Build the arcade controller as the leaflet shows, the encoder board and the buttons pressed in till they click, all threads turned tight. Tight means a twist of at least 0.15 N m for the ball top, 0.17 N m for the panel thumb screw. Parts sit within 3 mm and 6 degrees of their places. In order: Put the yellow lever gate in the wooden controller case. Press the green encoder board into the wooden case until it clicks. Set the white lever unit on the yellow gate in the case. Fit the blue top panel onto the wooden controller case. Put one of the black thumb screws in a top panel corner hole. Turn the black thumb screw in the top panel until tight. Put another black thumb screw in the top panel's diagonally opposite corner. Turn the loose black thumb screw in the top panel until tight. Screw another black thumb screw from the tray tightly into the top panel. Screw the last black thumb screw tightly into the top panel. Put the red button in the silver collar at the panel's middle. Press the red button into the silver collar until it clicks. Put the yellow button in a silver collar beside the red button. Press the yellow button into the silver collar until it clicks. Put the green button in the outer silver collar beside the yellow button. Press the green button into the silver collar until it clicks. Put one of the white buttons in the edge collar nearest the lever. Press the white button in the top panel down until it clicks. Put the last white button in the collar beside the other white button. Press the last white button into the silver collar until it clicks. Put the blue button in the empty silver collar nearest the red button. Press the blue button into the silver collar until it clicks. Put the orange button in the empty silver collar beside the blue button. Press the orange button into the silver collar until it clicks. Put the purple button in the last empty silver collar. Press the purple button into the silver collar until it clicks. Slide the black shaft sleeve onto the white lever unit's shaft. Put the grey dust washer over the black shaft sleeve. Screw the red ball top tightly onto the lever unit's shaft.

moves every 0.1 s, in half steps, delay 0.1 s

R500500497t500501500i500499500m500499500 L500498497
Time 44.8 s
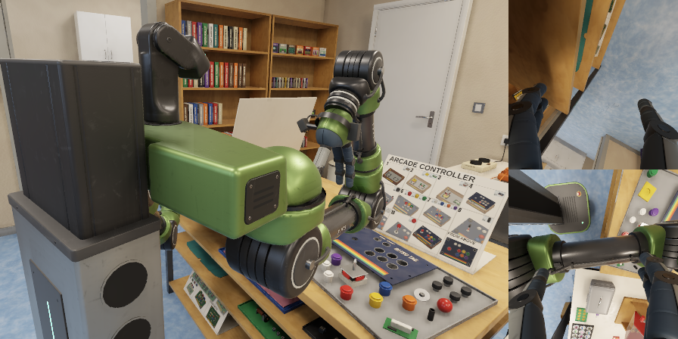C517 R545555399500600500564500577126t500425646i512574647m488574647e576579436 L415670595495588548435533432126t500575645i512426647m488426647e431639497

Rt500509500i500491500m500491500 L491502490500498500500
Rt500512500i500488500m500488500 L476510476500496500500
Rt500511499i500489499m500489499 L453522457503492500500
Rt500510499i500490499m500490499 L434534436503488500500
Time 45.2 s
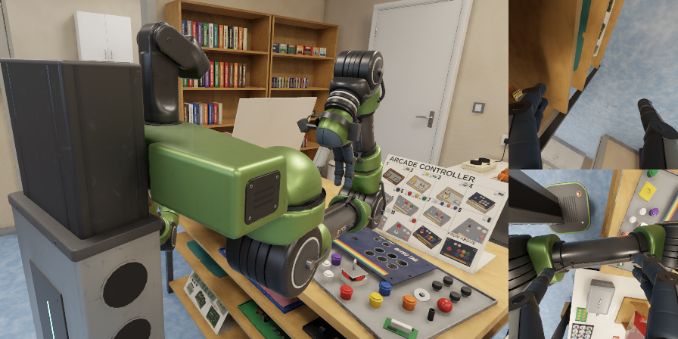C517 R545555399500600500564500577111t500435646i512563647m488563647e575579436 L413671593494588548436533431126t500575645i512426647m488426647e430640496

Rt500511500i500489500m500489500 L420540418503484500500
Rt500512500i500488500m500488500 L415542407503482500500
Rt500512500i500488500m500488500 L419540398503480500500
Rt500507500i500495500m500495500 L423536394504480502500
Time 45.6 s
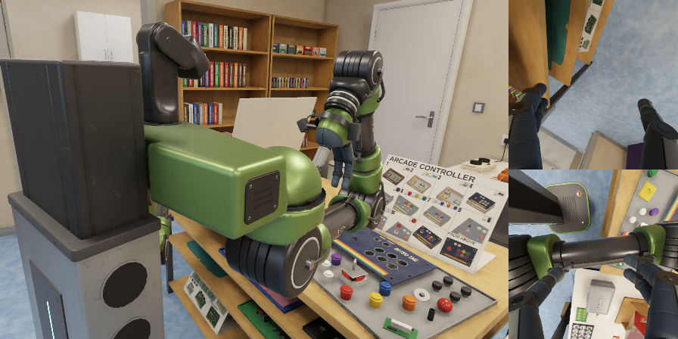C517 R545555399500600500564500577084t500449645i512550647m488550647e575579436 L400678580490587548442535426126t500575645i512426647m488426647e426647486

Rt500508500i500494500m500494500 L427534390504480502500
Rt500504500 L432530386503482503500
Rt500507500i500494500m500494500 L436528382501482501500
Rt500517498i500486499m500486499 L441522378501480501500
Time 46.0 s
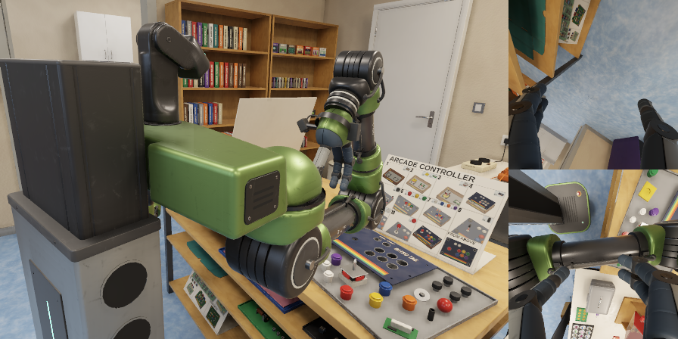C517 R545555399500600500564500577069t500457645i512543647m488543647e575579436 L388683563484586549450536421126t500575645i512426647m488426647e424655471

Rt500505500i500496500m500496500 L448520374503480500500
Rt500495500i500502500m500502500 L454516372503480500500
L460510369504480502500
Ri500504500m500504500 L464506368503480503500
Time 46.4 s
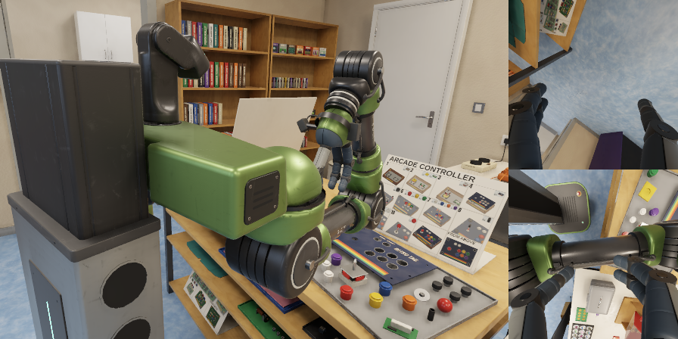C517 R545555399500600500564500577059t500462645i512538646m488538646e575579436 L379687543479585548459537417126t500575645i512426647m488426647e425661455

L472502366503480503500
L478498366501480501500
L485494376501482501500
L491492398501484501500
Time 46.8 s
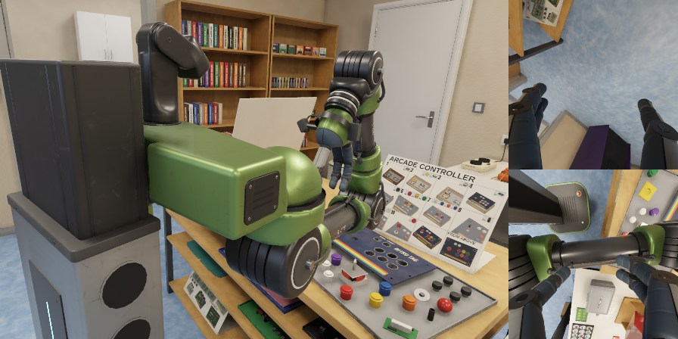C517 R545555399500600500564500577065t500458645i512541646m488541646e575580436 L375687521473584547468538414126t500575645i512426647m488426647e429663439

L495492429501488501500
hold
hold
hold
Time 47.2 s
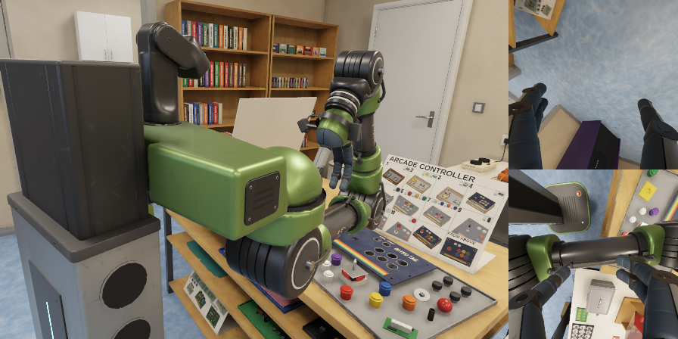C517 R545555399500600500564500577065t500458645i512541646m488541646e575580436 L374686510470583546473539412126t500575645i512426647m488426647e434663430

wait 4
R499498496
hold
hold
R499500496
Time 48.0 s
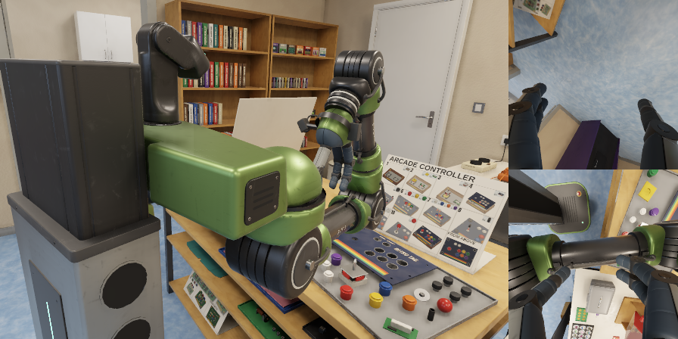C517 R545555399500600500564500577065t500458645i512541646m488541646e575579436 L374686510470583546473539412126t500575645i512426647m488426647e434663429

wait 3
R500494497 L500496497
R500488497e501490499 L500488497e500490500
R500480497e501480499 L500480497e500480500
R499470496e500472500 L499470499e500468500
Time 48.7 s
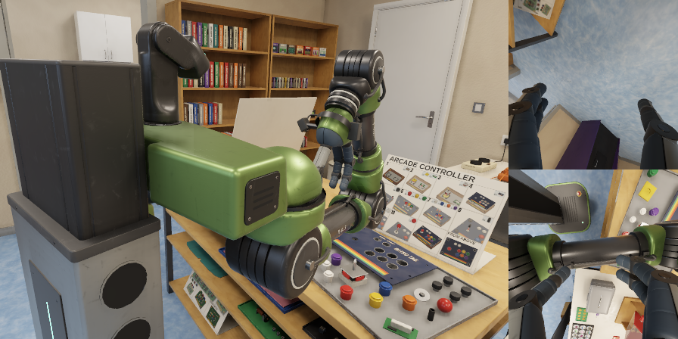C517 R545555399500600500564500577065t500458645i512541646m488541646e576579436 L374686510470583546473539412126t500575645i512426647m488426647e434663429

R499462496e500464500 L499462499e500460500
R499454499e500456500 L499452499e499452501
R499446499e500448500 L500444500e499448501
R499438499e500440500 L500436500e498446504
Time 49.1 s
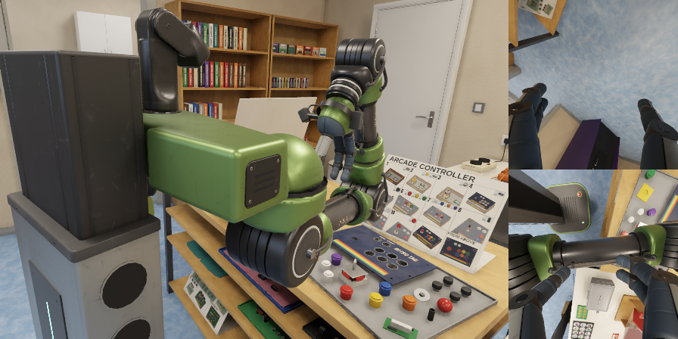C517 R545549398500600500564500577065t500458645i512541646m488541646e576573436 L374680510470583546473539412126t500575645i512426647m488426647e434658429

R500434497e500436500 L500434500e497446506
R500436497e500438500 L500436497e498446504
R500440497e500442500 L500440497e499446501
R500444497e500446500 L500444497e499446501
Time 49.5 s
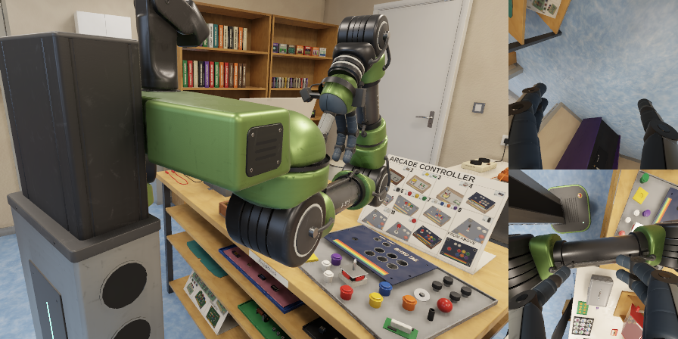C517 R545539399500600500564500577065t500458645i512541646m488541646e576563436 L374670510470583546473539412126t500575645i512426647m488426647e434649430

R500446497e500446500 L499444499e499446501
R497448497e500450500 L499448499e500446500
R497446497e500448500 L499446499e499446501
R497448497e500450500 L500448500e500446500
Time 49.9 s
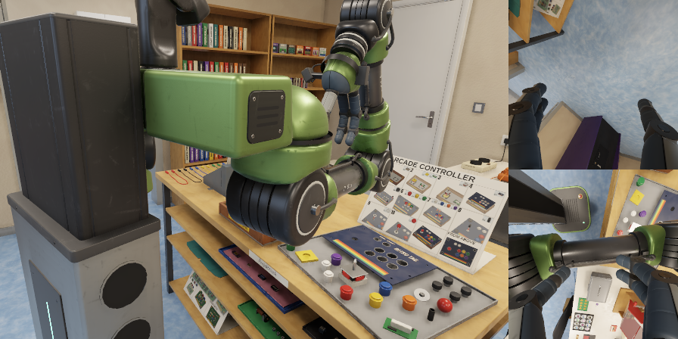C517 R545530399500600500564500577065t500458645i512541646m488541646e576554436 L374661510470583546473539412126t500575645i512426647m488426647e434640430

R500448497e500450500 L501446499e500446500
R500446497e500448500 L501444499e499446501
R500444497e500446500 L500444497e499446501
R500444497e500446500 L499444499e499446501
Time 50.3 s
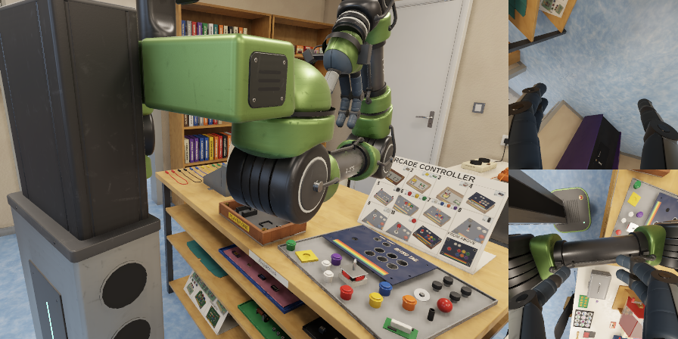C517 R545521399500600500564500577065t500458645i512541646m488541646e576546436 L374652510470583546473539412126t500575645i512426647m488426647e434632430

R500446497e500448500 L499446499e499446501
R499448499e500450500 L499446499e499446501
R499448499e500450500 L499446499e500446500
R497446497e500448500 L499446499e500446500
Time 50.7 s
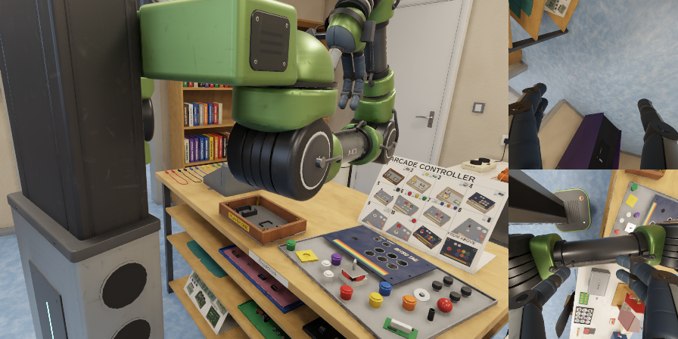C517 R545513399500600500564500577065t500458645i512541646m488541646e576537436 L374644510470583546473539412126t500575645i512426647m488426647e434623430

R499446496e500448500 L499446499e500446500
R499446496e501448499 L500446497e500446500
R500446497e501448499 L500446497e500446500
R500448497e500450500 L500446497e500446500
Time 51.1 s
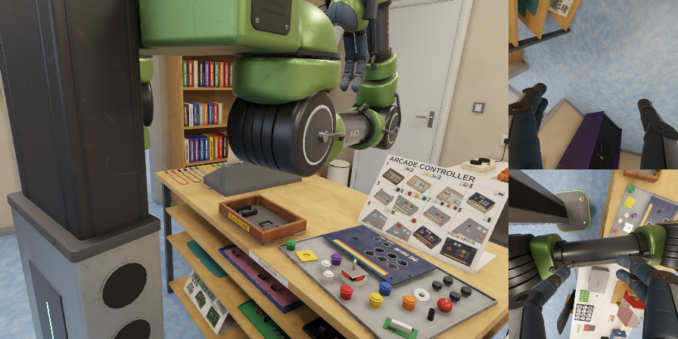C517 R545504399500600500564500577065t500458645i512541646m488541646e576528436 L374635510470583546473539412126t500575645i512426647m488426647e434614430

R500444497e500446500 L500444497e499446501
R500446497e500448500 L499446499e499446501
R499446496e500448500 L499446499e500446500
R497446497e500448500 L499446499e499446501
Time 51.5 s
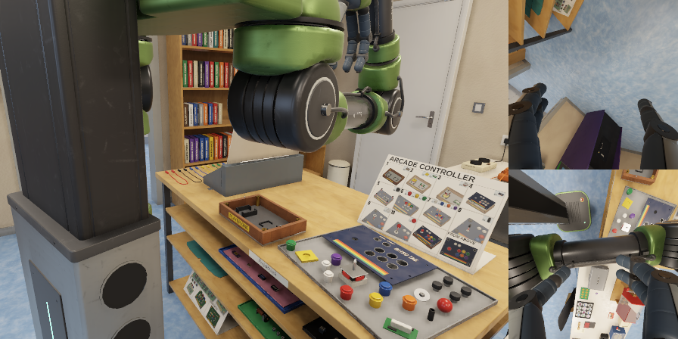C517 R545495399500600500564500577065t500458645i512541646m488541646e576519436 L374626510470583546473539412126t500575645i512426647m488426647e434606430

R497448497e500450500 L500446497e500446500
R499446499e500448500 L500446497e500446500
R500446497e500448500 L500446497e500446500
R500446497e501448499 L500446500e499446501
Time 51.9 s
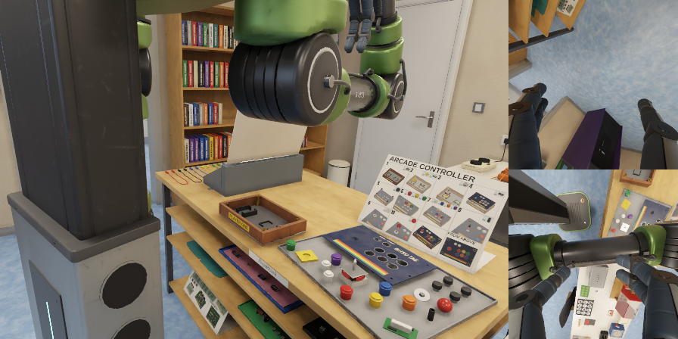C517 R545487399500600500564500577065t500458645i512541646m488541646e576511436 L374618510470583546473539412126t500575645i512426647m488426647e434597430

R500446497e501448499 L500444500e499446501
R499446496e500448500 L499444499e499446501
R499446496e500448500 L500446497e500446500
R499446496e500448500 L500446497e500446500
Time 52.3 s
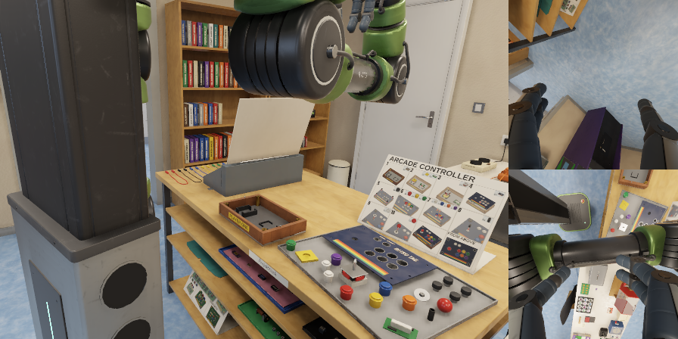C517 R545478399500600500564500577065t500458645i512541646m488541646e576502436 L374609510470583546473539412126t500575645i512426647m488426647e434588430

R500446497e500448500 L500446497e500446500
R500446497e500448500 L499446499e499446501
R500448497e500452500 L499448499e500446500
R497454497e499458499 L499454499e501446499
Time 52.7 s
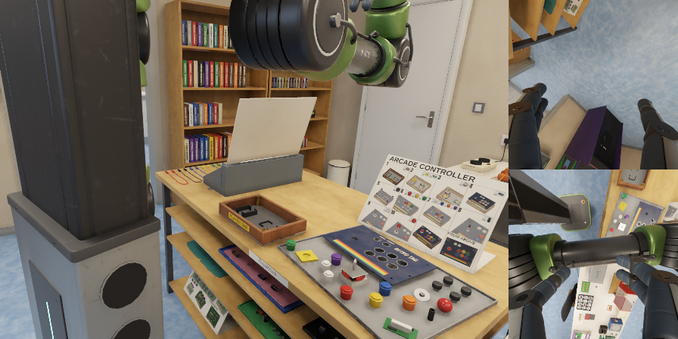C517 R545469399500600500564500577065t500458645i512541646m488541646e576494436 L374600510470583546473539412126t500575645i512426647m488426647e434579430

R497464497e499466499 L500462497e502452496
R497474497 L500472497e500464497
R500482497 L500482497e501478499
R500490497
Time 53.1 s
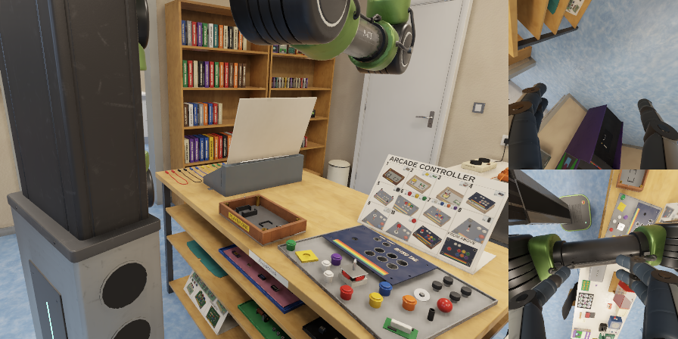C517 R545463399500600500564500577065t500458645i512541646m488541646e576487436 L374594510470583546473539412126t500575645i512426647m488426647e434572429

hold
hold
hold
B503506495
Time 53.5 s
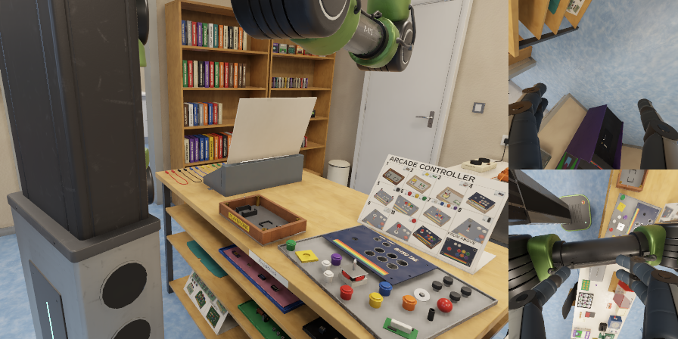C517 R545462399500600500564500577065t500458645i512541646m488541646e576486436 L374593510470583546473539412126t500575645i512426647m488426647e434570429

B510516487
B518528476
B524539467
B530547460
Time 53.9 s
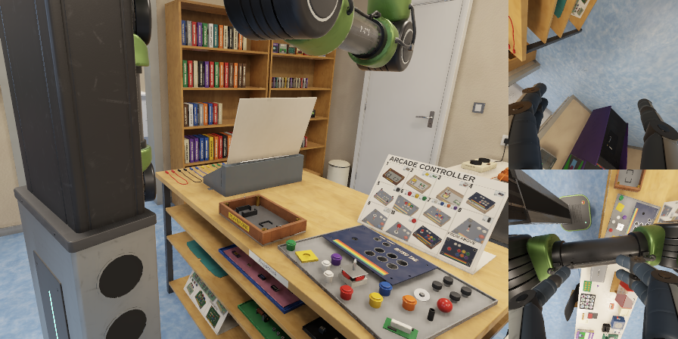C517 R544462401500600500567500574065t500458645i512541646m488541646e575486438 L377592521472583548469539414126t500575645i512426647m488426647e434570437

B534552456
B535554454
B533552455
B530547459
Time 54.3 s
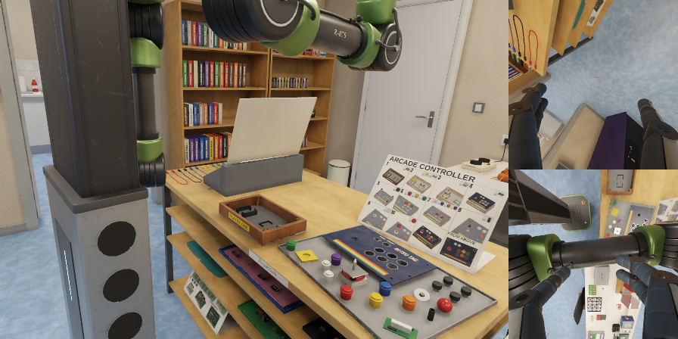C517 R537462419500600499576500565065t500458645i512541646m488541646e574486448 L388593557478584550458539418126t500575645i512426647m488426647e434570463

B526540465
B519530474
B511518484
hold
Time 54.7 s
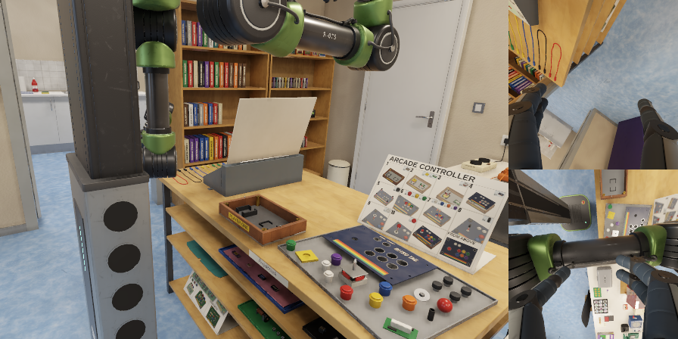C517 R535462429500600499582500558065t500458645i512541646m488541646e575486455 L399593580483584552451538422126t500575645i512426647m488426647e436570485

hold
hold
hold
hold
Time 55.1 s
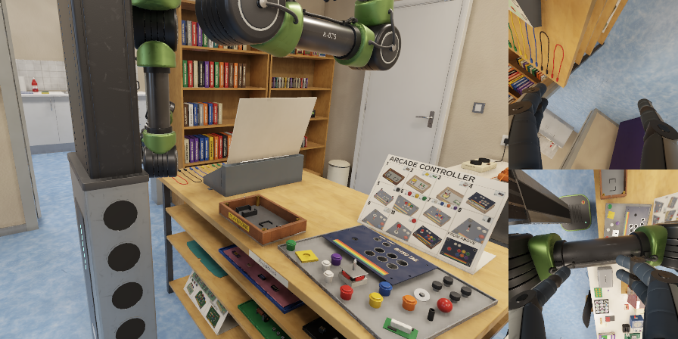C517 R535462426500600500582500557065t500458645i512541646m488541646e575486455 L399592580483583553451539422126t500575645i512426647m488426647e437570486

hold
hold
hold
hold
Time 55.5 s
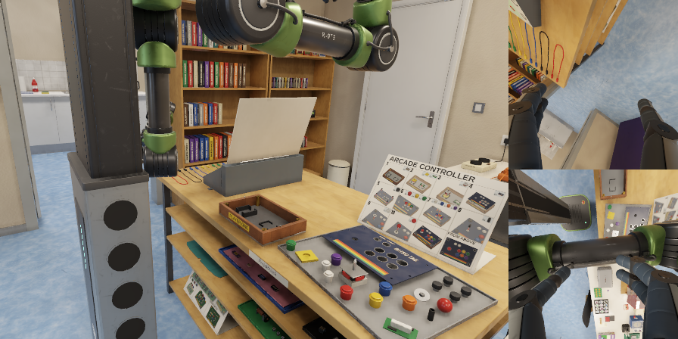C517 R535462429500600499582500557065t500458645i512541646m488541646e574486456 L400593581483583552451539422126t500575645i512426647m488426647e436570487

hold
hold
hold
hold
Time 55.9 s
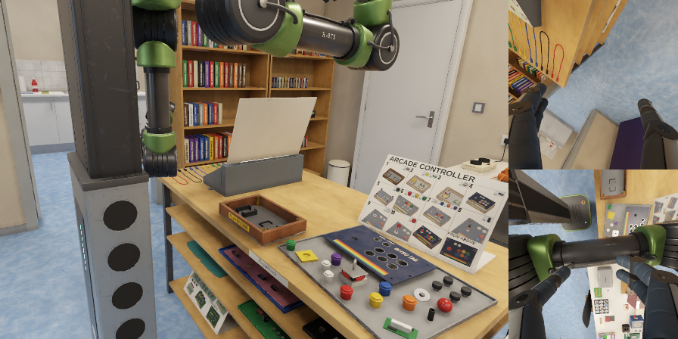C517 R535462428500600500582500557065t500458645i512541646m488541646e574486456 L399593580483583553451539422126t500575645i512426647m488426647e437570487

R497514508500492512500
R497532517499484528500
R496556528500474549500
R494576536499468568500
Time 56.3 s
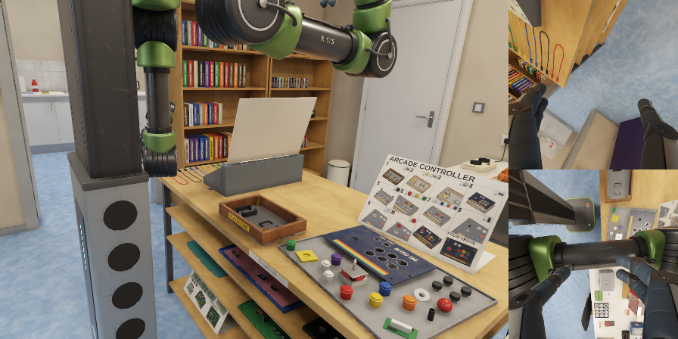C517 R535465430492600499579507561065t500458645i512541646m488541646e574490456 L399593581483583552451539422126t500575645i512426647m488426647e436570487

R490588539501466581500
R482592536504468588500
R474590531507474590500
R467586526511478592500
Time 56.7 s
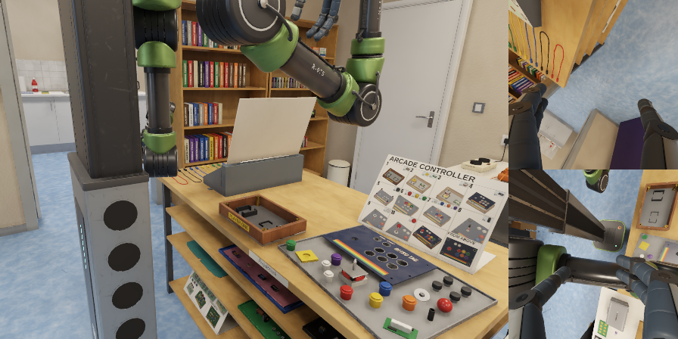C517 R532478436450586494556537574065t500458645i512541646m488541646e567518450 L400593581483583552451539422126t500575645i512426647m488426647e437570487

R464582520512486593500
R462576516512490593500
R462570511514498594500
R461564509515504592500
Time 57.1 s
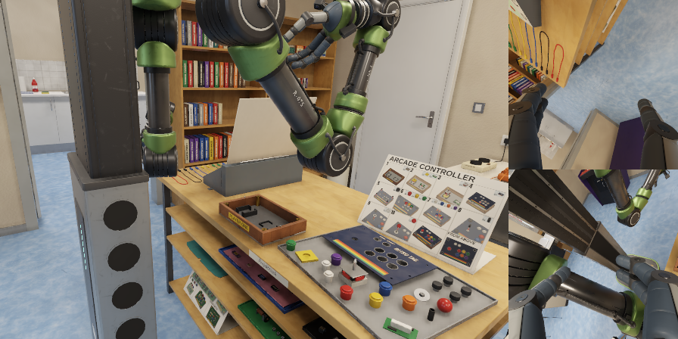C517 R526491440414550492524554581065t500458645i512541646m488541646e550546437 L399593581483583552451539422126t500575645i512426647m488426647e437570487

R464556505516512591500
R468544506514516590500
R480516509507522590500
R496490514497524591500
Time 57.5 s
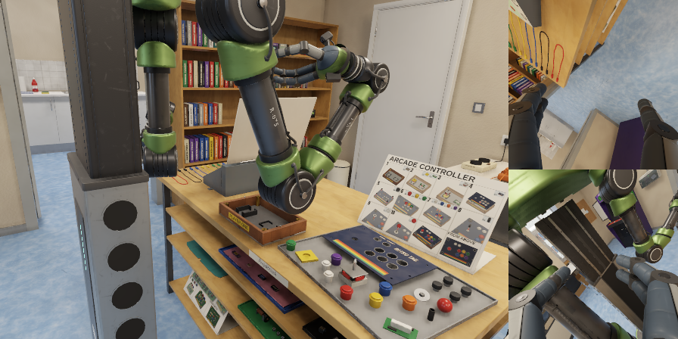C517 R520498441400501500501554584065t500458645i512541646m488541646e527564421 L400593581483583552451539422126t500575645i512426647m488426647e437570487

R517474525487528589500
R534468536480532587500
R551474547475536584500
R563480554472538582500
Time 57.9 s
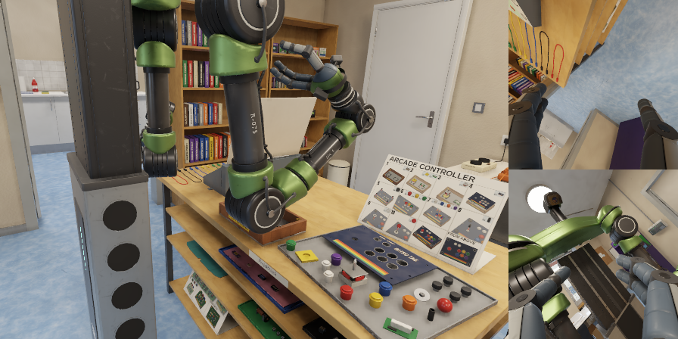C517 R523493446413454517487556582065t500458645i512541646m488541646e509570408 L400593581483583552451539422126t500575645i512426647m488426647e436570487

R576494560469540580500
R587506565464542579500
R596524568460544574500
R601538569456544569500
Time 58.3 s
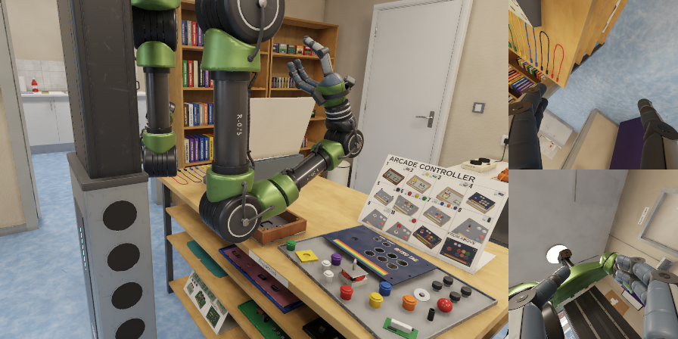C517 R536492457447428544478562575065t500458645i512541646m488541646e497570400 L400593581483583552451539422126t500575645i512426647m488426647e436570487

R602552567455544564500
R603560565454542558500
R602564562455542552500
R605564559454540547500
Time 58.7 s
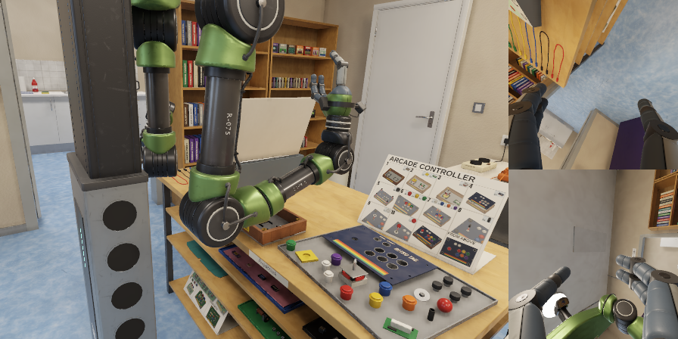C517 R554500469486430570471570565065t500458645i512541646m488541646e488570393 L399593581483583552451539422126t500575645i512426647m488426647e436570487

R604568556453538544500
R602574553453536541500
R597584545451534540500
R590594538449534539500
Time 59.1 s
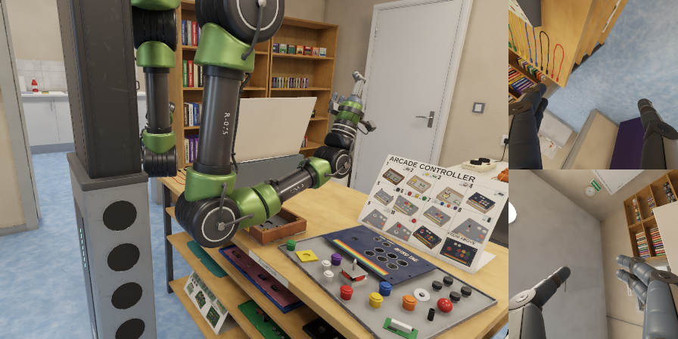C517 R571512479517451585465578552065t500458645i512541646m488541646e486569392 L399593581483583552451539422126t500575645i512426647m488426647e436570487

R583602529448532538500
R576608522446530537500
R568614512444528536500
R561620505443526535500
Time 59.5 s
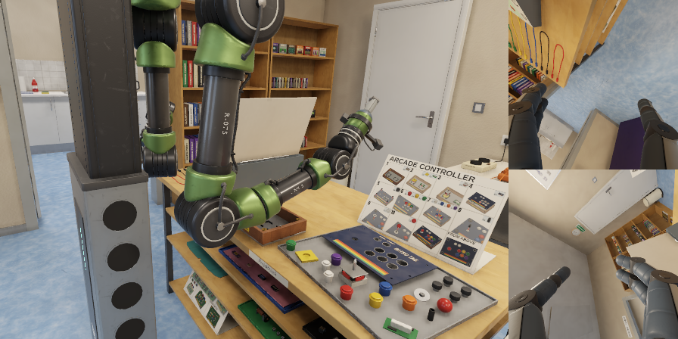C517 R586530484540483590456583535065t500458645i512541646m488541646e486569392 L399593581483583552451539422126t500575645i512426647m488426647e436570487

R551626494441524536500
R542628486440524535500
R532630475439522537500
R521630466439520537500
